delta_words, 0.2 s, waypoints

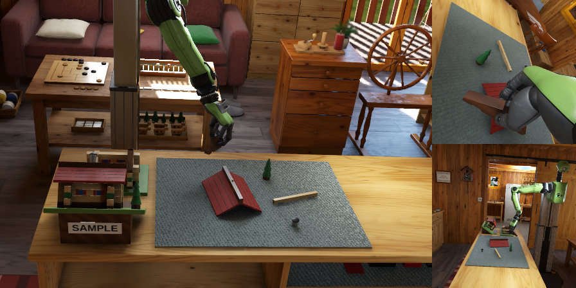R 75 890 1619, -17 98 -12, 87 9 -48, 14, tips 15 32 124, 24 60 125, 6 61 125, -10 43 56. Base. Camera 1036, 4 49 87, 100 -8 0

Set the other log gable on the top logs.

R right 0 close 14t501513496i499493498m500494497r500500500
